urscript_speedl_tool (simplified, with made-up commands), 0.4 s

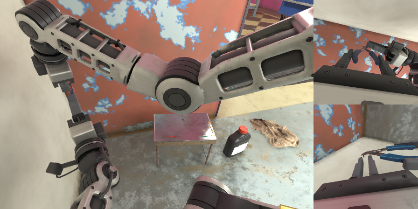R -274 272 416, -27 90 34, 47 44 -77, 15. L -222 306 346, -48 -19 85, 10 -98 -17, 72. Camera 838, -1 65 76, 100 1 0

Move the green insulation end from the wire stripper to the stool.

right: speedl(in_tool([0.005, 0.000, 0.002, 0.00, 0.00, 0.00]), a=5)
right: rq_move(219)
left: speedl(in_tool([0.000, 0.000, 0.000, 0.00, 0.00, 0.00]), a=5)
left: rq_move(110)
